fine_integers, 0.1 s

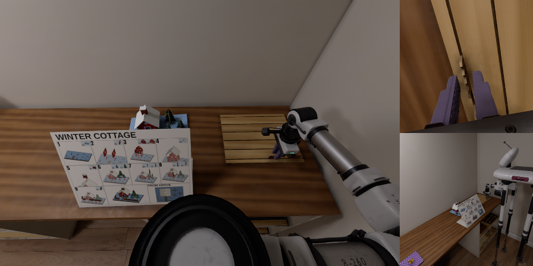R 602 -323 49, 0 0 -100, 100 1 0, 18. Base. Head 0 53. Camera 245 0 666, 61 0 -80, 0 -100 0
60155,-32264,4901,-22041,-22373,79,1775,0,0,0,-14,9201

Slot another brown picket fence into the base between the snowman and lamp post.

60055,-32264,4101,-22046,-22376,82,1775,-2,12,1,-14,9195
